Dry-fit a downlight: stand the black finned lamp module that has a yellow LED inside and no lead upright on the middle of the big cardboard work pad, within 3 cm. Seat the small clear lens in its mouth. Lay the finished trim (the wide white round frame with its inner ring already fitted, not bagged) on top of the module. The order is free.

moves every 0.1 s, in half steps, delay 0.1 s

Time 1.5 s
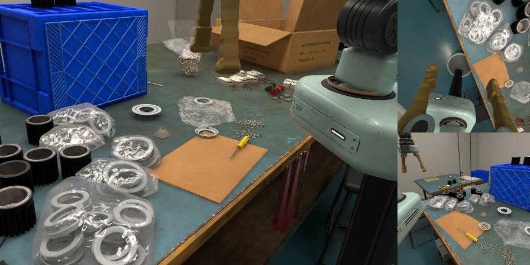C525 R505529365500600500472500596100e552463383

hold
R500504500
R500514500e500514500
R500528500e500530500
R500542500e500542500
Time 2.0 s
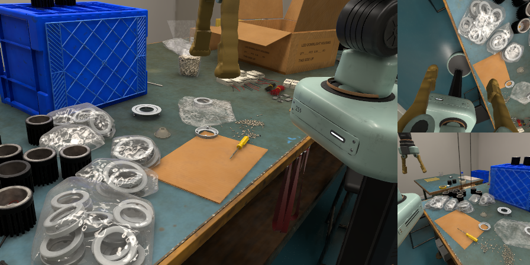C525 R505531365500600500472500596100e552464383

R500552500e500544500
R500552500e500544500
R500544500e500542500
R500540500e500542500
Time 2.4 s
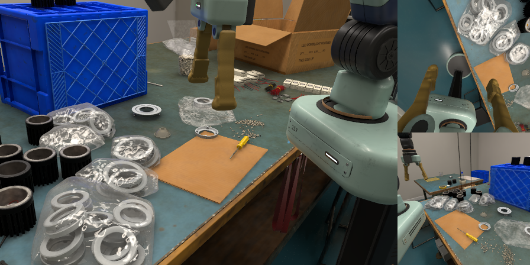C525 R505540365500600500472500596100e552473383

R500540500e500542500
R500544500e500542500
R500542500e500542500
R500540502e500542500
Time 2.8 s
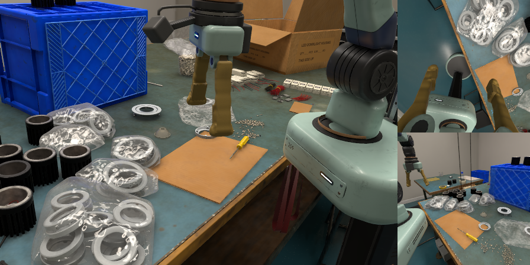C525 R505551365500600500472500596100e552482383

R500540502e500542500
R500542500e500542500
R500536500e500542500
R500524500e502538500
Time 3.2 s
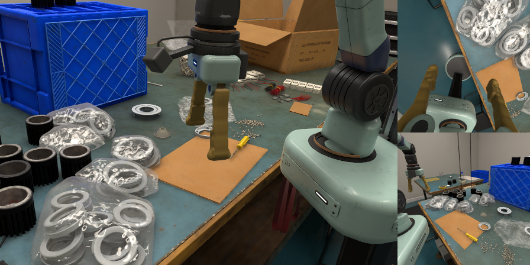C525 R505559365500600500472500596100e552491383

hold
R500502500
hold
hold
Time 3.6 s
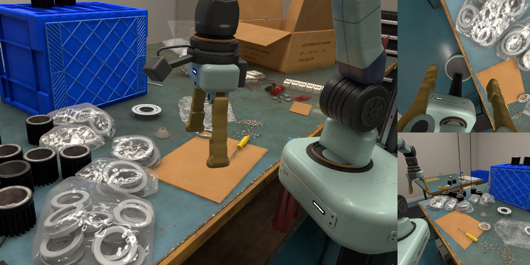C525 R505561365500600500472500596100e552496383

hold
R495508526498516502460
R490514551495530505460
R487518564495538505460
R487518564495538505500
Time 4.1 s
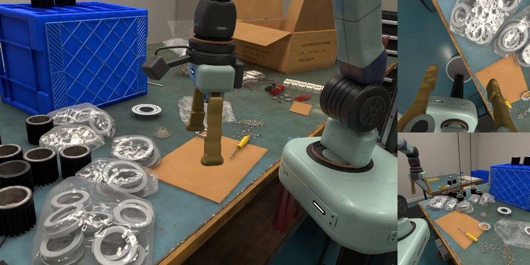C525 R504563370498600498482501598100e553495385

R487518564497540505460
R487516564497540505472
R485516564497540507500
R485518564497538507500
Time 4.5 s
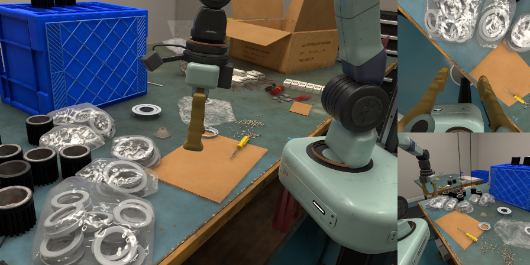C525 R502566381495600495507505600060e554495389

R487518564497538505500
R487518564497540505500
R487518566497540507500
R487518566497540507500
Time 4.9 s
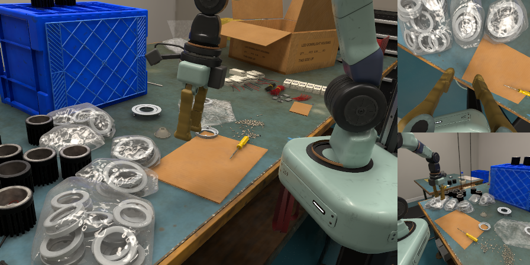C525 R498570396489599494538510592040e553495393

R487518564495538505500
R485516564495538505500
R485516566497540505500
R487518566497540505500
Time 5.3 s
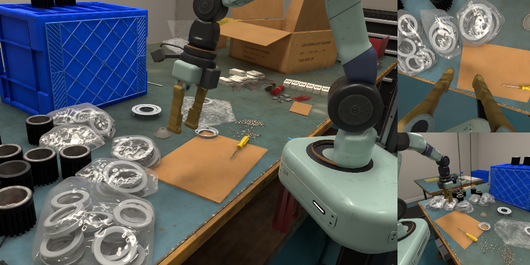C525 R495574410483598493561516578040e550497397

R487518564497540507500
R485518564497540507500
R485516564497540505500
R485518566497538505500
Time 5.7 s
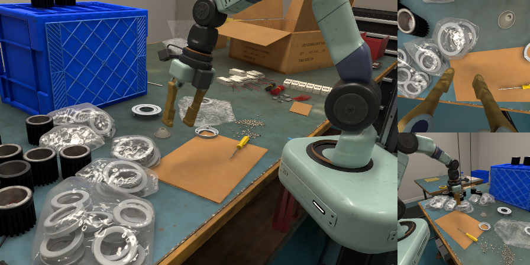C525 R492577423478597496580521556040e546499403

R485518566497538505500
R487516566495540507500
R487516564495540507500
R487518564497540505500
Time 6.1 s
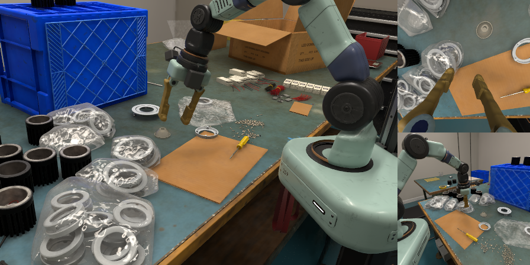C525 R490581437474596499592526531040e542504410

R485518564497540505500
R485518566497540505500
R487520564495538507500
R486524560495538507500
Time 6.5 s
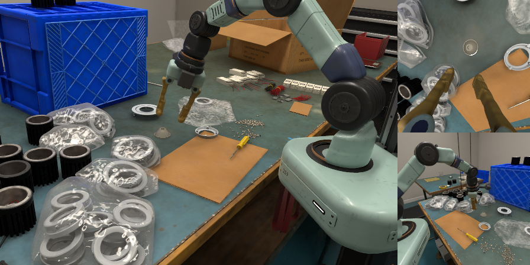C525 R487585451471596503596529503040e539510417

R484536552497540505500
R484544540497538505500
R488530521499524504500
R495510507
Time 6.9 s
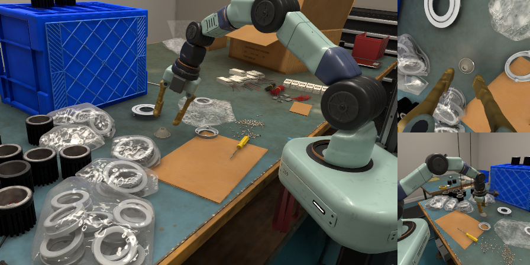C525 R484592461469595508591532476040e536518423

hold
R500500500
R498504500
R496522501
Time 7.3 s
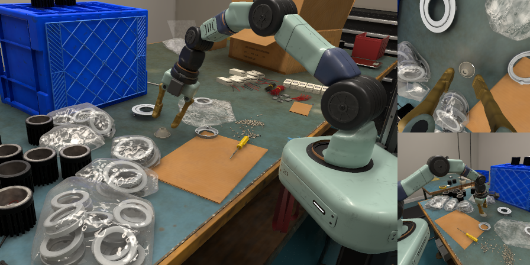C525 R483593462468594510590534472040e536519423

R496538501
R498538498
R500528498
R500514500
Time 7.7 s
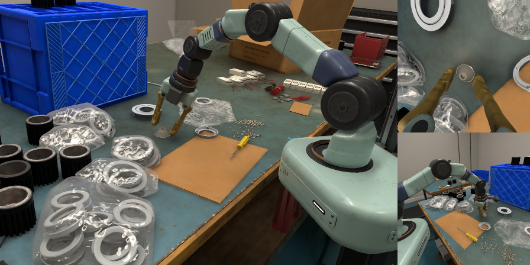C525 R483599462468594510590533472040e534522424

hold
hold
R500506500
R500510502
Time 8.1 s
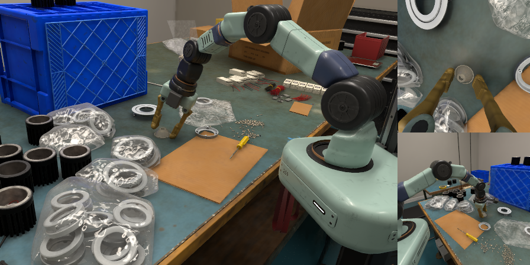C525 R483601462468594510590534473040e534523424

R500500500
hold
hold
hold
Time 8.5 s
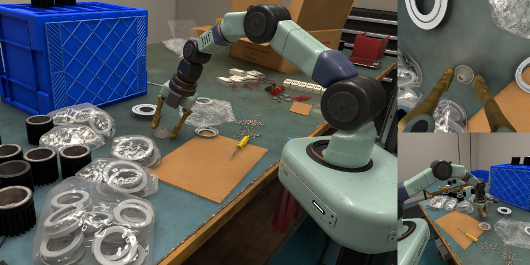C525 R483601462468594510590533472040e534522424

hold
hold
R498508502
R498512502500500498484
R498514502
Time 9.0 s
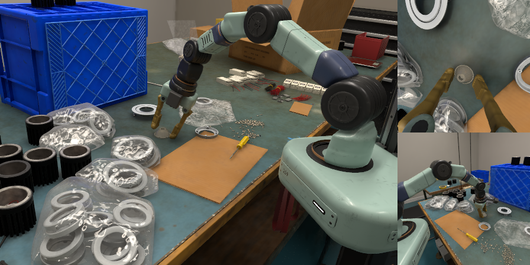C525 R483601462468594510590534472040e534523424

hold
hold
hold
hold
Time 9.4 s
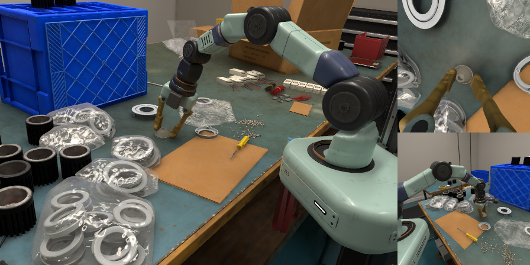C525 R483601462469595510591532472030e533523425

R495510503501500504500
R494508501503500514500
R496506501506498521500
R496506501507500523500
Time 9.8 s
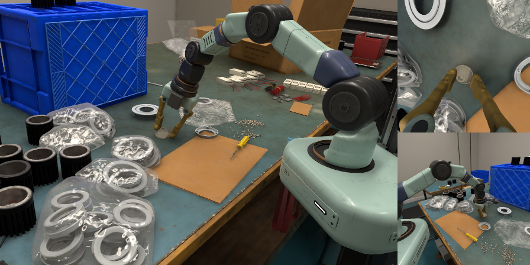C525 R483601462465593511589537473030e535522425

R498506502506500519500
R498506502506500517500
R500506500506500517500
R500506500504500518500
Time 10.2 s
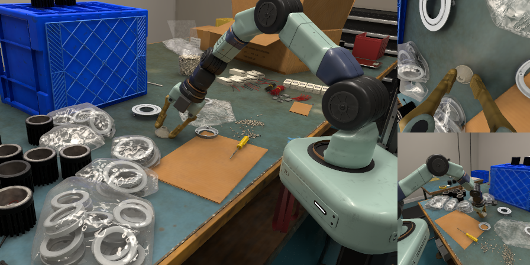C525 R483600462451586515582552475029e538517424

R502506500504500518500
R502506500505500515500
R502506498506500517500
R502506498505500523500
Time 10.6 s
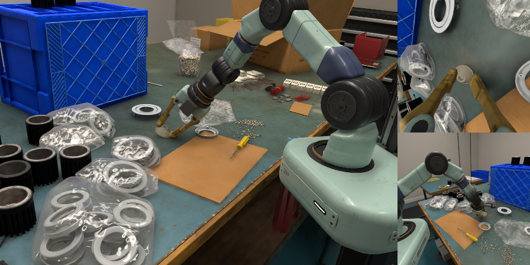C525 R484600462439577518574563478028e540516425

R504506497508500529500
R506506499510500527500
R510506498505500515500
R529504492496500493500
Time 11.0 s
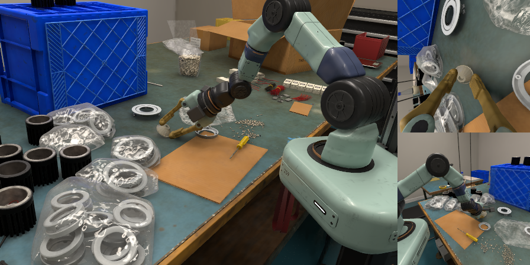C525 R485599462425562523560578482027e543518428

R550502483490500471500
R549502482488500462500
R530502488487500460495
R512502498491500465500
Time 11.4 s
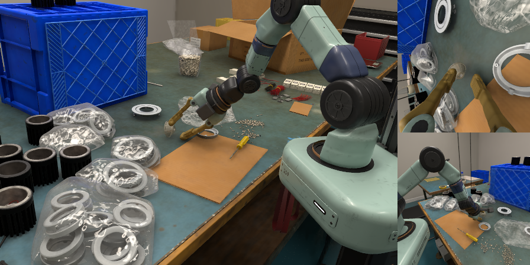C525 R493598459433572519569569479031e546512425

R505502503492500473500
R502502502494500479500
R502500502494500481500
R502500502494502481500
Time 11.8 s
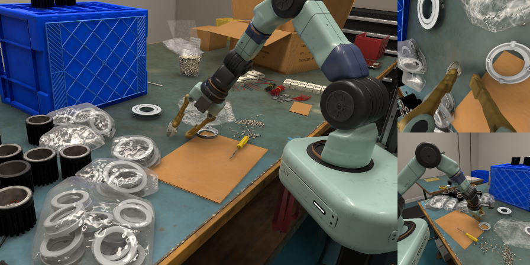C525 R495597459448584515580554476028e545510422

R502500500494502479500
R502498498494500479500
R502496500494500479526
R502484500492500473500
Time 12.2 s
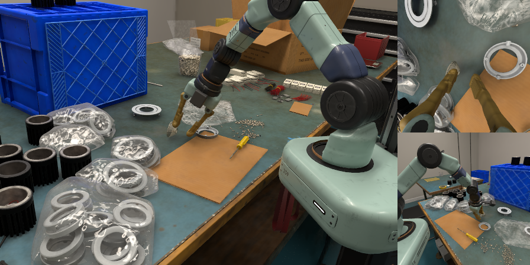C525 R495597458460591512587541473028e543511421

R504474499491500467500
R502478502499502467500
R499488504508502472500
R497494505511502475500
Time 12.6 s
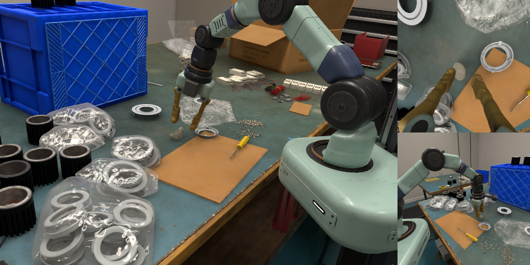C525 R496593458482598507594519472047e538514421

R497496505512502477500
R497496505514502477500
R496496503514502477500
hold
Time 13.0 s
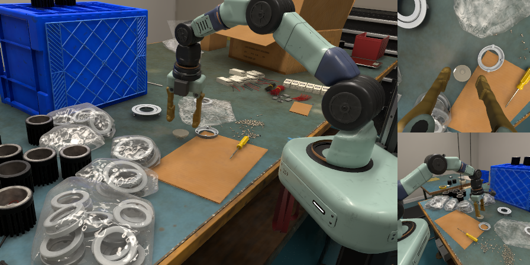C525 R495591459500599516596505471054e533518419

R500500500503500495500
hold
R500500500
hold
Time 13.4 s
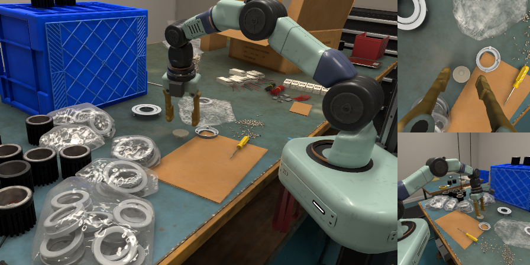C525 R495591460507598520596500471054e530520418

R498502500500498500500
R498508502508488498500
R499514504518478498500
R497516505522472497500
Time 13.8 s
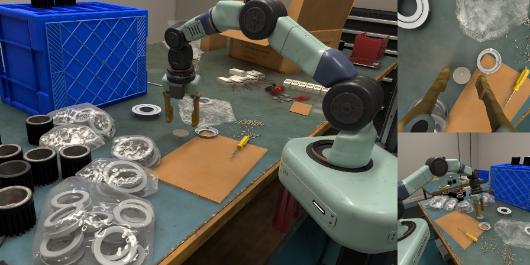C525 R495592460506597524597500476054e530520418

R497516505522472497500
R497516505522472497500
R497518505522474497500
R498520502516478499500
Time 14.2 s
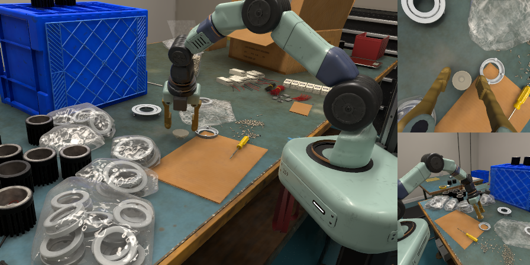C525 R494596461501591541600500497054e531516414

R500518500510486500500
R500512498
R500504498502498500500
R500500500
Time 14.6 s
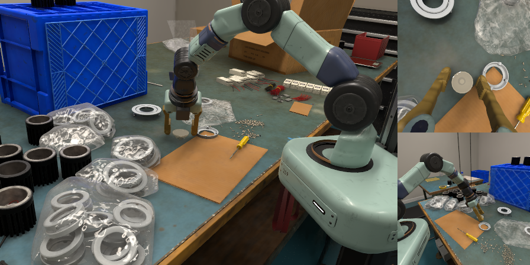C525 R494599461498588547600500505054e530516413

R500500500500500500484
hold
hold
hold
hold
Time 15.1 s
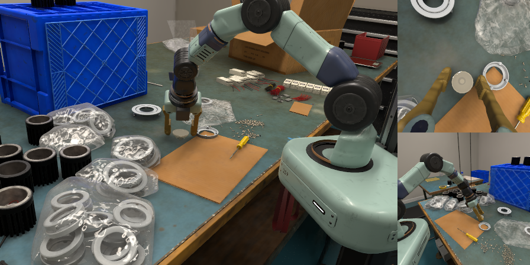C525 R494599461498588547600500506044e530516413

hold
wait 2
R492472493500494500500
R485444487500486500500
R480432482500476500500
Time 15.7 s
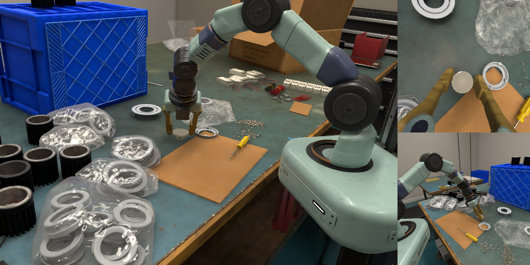C525 R493597461497588547600500507042e531515412

R477434478500466500500
R472438473500462500500
R464444467500462500500
R456458458500462500500
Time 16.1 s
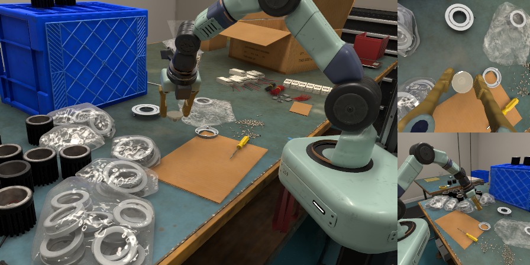C525 R488583456486588545596500529042e536507408

R449470451498460500500
R446484448498460500500
R444496446500462500500
R444504446500462500500
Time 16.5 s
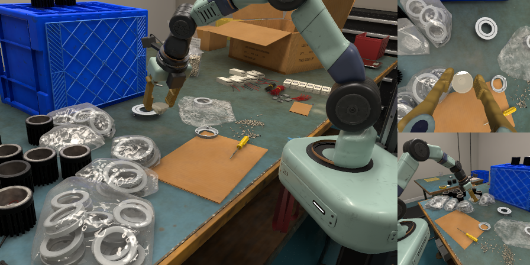C525 R478576446475588539584500555042e537505404

R444504446498460500500
R446504446498460502500
R445504444498462502500
R445504444498462500500
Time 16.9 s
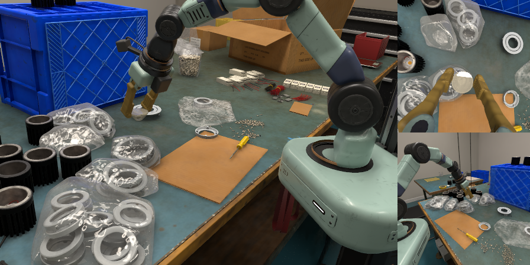C525 R467576435465588531565499576042e533507401

R443504444498460500500
R444504446498460502500
R445504444498460502500
R445504444500462500500
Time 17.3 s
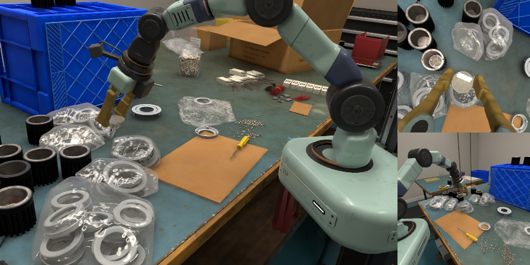C525 R455577423458589519541500591042e528512400

R446504446500464500500
R449504449498472502500
R454504454498482502500
R472502473
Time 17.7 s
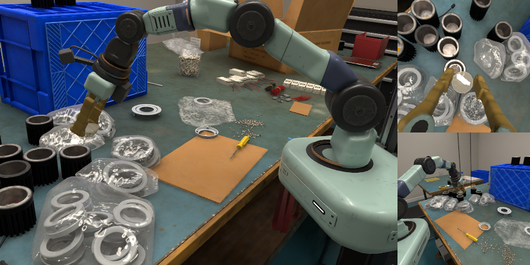C525 R445578412455589509519499598042e521521398

R490502490500496500500
R500500500
hold
R500502502
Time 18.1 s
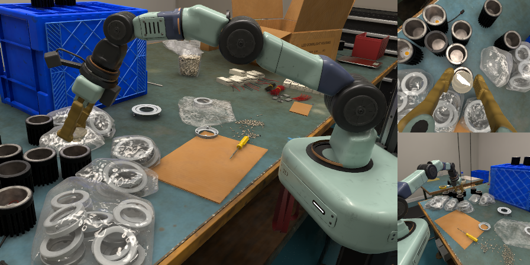C525 R441578407454588506513500599042e518526397

R496516503
R493532504
R493536504
R496532503
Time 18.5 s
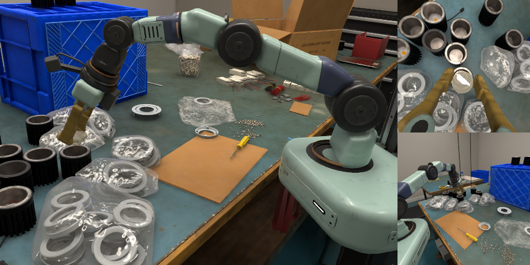C525 R440581408454589506513500599042e518528397

R500524502
R500516500
R500508500
hold
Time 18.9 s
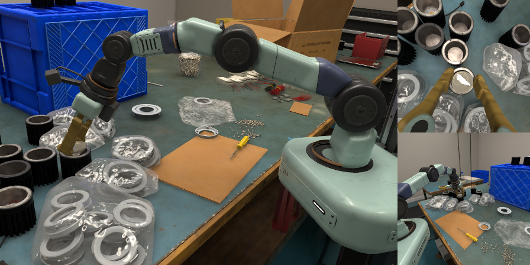C525 R439587408454588506513500599042e517530397

R500500500
hold
R500500500500500500535
hold
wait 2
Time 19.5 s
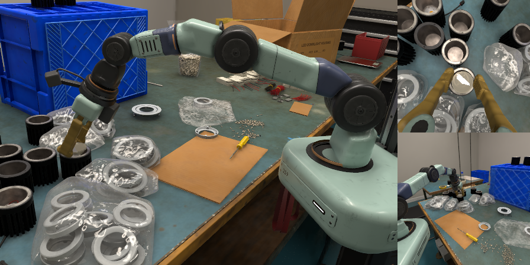C525 R439587408454588506513500599048e517530397

hold
hold
hold
hold
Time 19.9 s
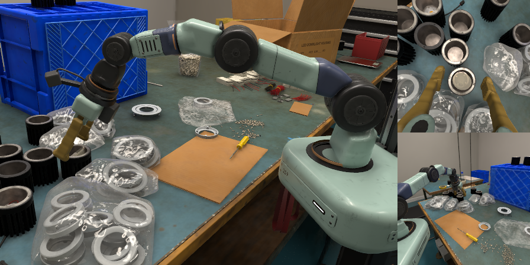C525 R439587408454588506513500599077e517530397

hold
hold
hold
hold
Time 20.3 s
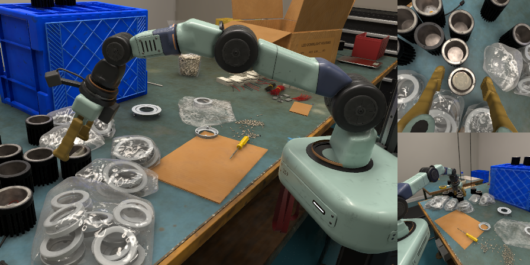C525 R439587408454588506513500599077e517530397

hold
R502518500
R502536500
R502540500498502500500
R502532500
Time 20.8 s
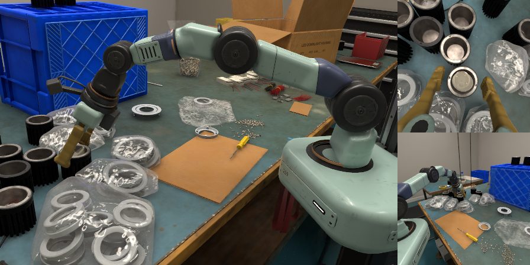C525 R440592408454588506513500599077e517531397

R500516500
R500506500
hold
R500500500502500500476
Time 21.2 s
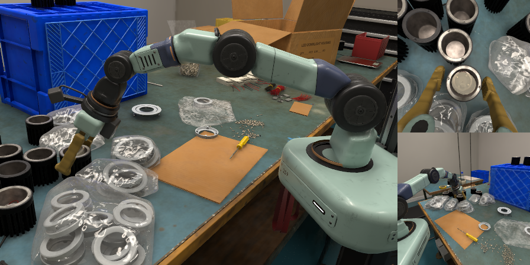C525 R440595408454588506514501599077e516532397

hold
hold
hold
hold
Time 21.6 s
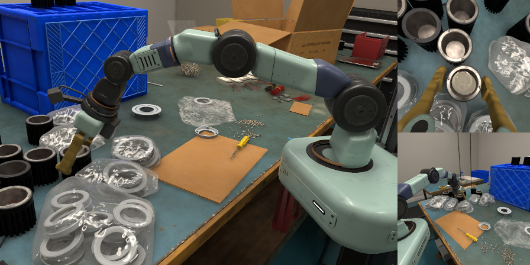C525 R440595408454588507514500599071e516532397

hold
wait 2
R506468499
R512436500
R520408500500498500500
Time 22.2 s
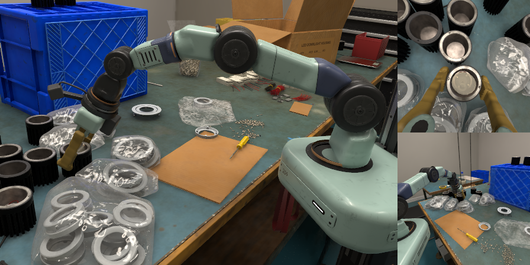C525 R440591408454588507514500599061e517530397

R531402504498496500500
R552424514498494500500
R574458523500494500500
R592484530500494500500
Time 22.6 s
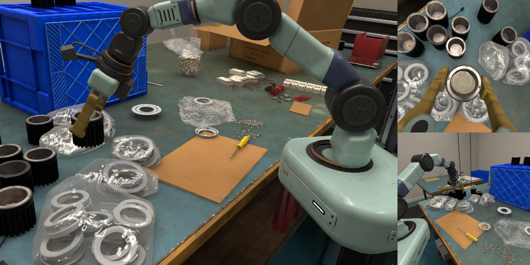C525 R449575410453588504511501599061e524516398

R603496534500494500500
R608500537502494498500
R608500537502492498500
R608500537502492498500
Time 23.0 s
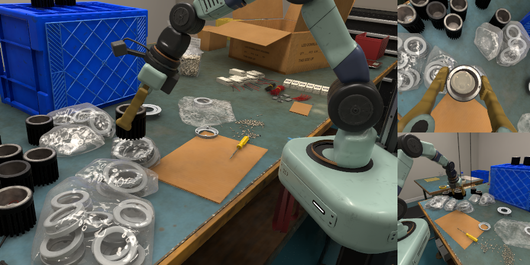C525 R467573416452588503507501600061e540502399

R608502539500494498500
R608502539500494498500
R606504537502494498500
R603516536501494496500
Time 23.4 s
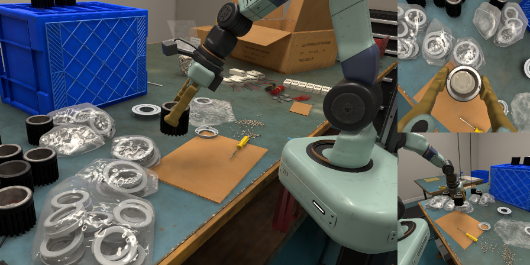C525 R492573425452588500501501600061e554496399

R595532533501494496500
R568554525500494498500
R542570516500494498500
R520570506
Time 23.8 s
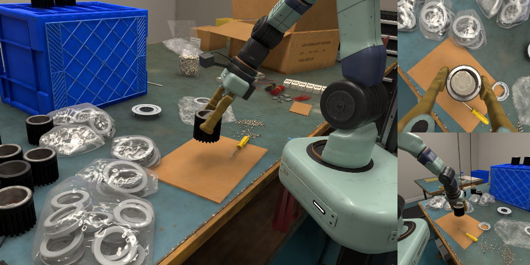C525 R509581430452588497496501600061e560495401

R509558502
R504534499502500500500
hold
hold
